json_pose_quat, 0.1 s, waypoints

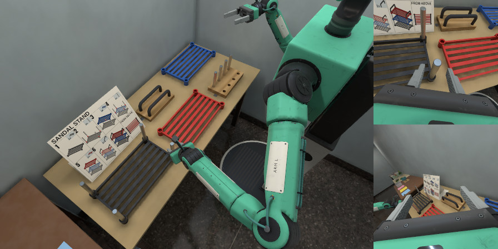R 518 -139 500, 50 86 -15, 82 -52 -24, 110. L 379 468 170, 72 -21 -66, -27 -96 2, 50. Base. Camera 9 816 1074, 37 -44 -82, -77 -64 0
{"right": {"position": [0.518, -0.139, 0.500], "rotation": [0.393, -0.698, -0.295, -0.521], "gripper": 0.110}, "left": {"position": [0.379, 0.468, 0.170], "rotation": [0.063, 0.904, -0.119, 0.406], "gripper": 0.050}, "base": [0.000, 0.000, 0.000]}

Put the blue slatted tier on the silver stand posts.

{"right": {"rotation": [0.393, -0.697, -0.295, -0.522]}, "left": {"position": [0.378, 0.468, 0.170], "rotation": [0.061, 0.903, -0.119, 0.407]}, "base": [0.005, 0.008, -0.037]}
